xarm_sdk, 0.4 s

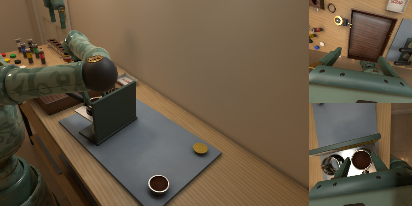R 387 -247 185, 8 -36 -93, -98 -19 -1, 62. L 466 235 337, -1 1 -100, 0 -100 -1, 110. Base. Camera 45 -960 694, 55 61 -56, 76 -65 4
right.set_servo_cartesian([387.3, -246.5, 184.6, -179.4, -21.9, -79.3])
right.set_gripper_position(478)
left.set_servo_cartesian([465.9, 234.9, 337.0, -179.5, 0.4, 0.0])
left.set_gripper_position(850)
base.move(0.0, 0.0, 0.0)

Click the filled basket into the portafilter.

right.set_servo_cartesian([386.5, -246.2, 179.5, -179.4, -21.9, -79.2])
right.set_gripper_position(430)
left.set_servo_cartesian([465.8, 234.7, 337.2, -179.5, 0.3, 0.0])
